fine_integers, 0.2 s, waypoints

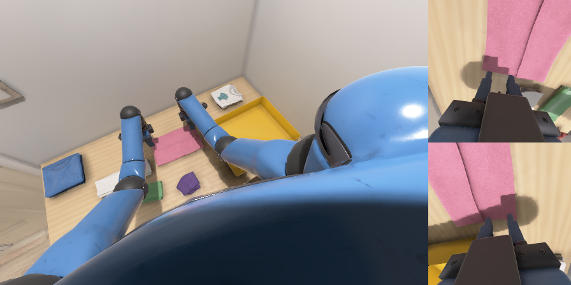R 589 -126 58, -4 0 -100, 100 0 -4, 34. L 588 108 57, -5 0 -100, -100 -1 5, 34. Base. Camera 87 -27 831, 40 -19 -89, -43 -90 0
58919,-12572,5757,-22019,-21989,466,3419,58760,10814,5730,22036,-21897,-573,3439,0,0,0

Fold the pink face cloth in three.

59924,-12512,5720,-22212,-22182,33,3419,59666,10921,5793,22257,-22116,-25,3439,4,-22,-2
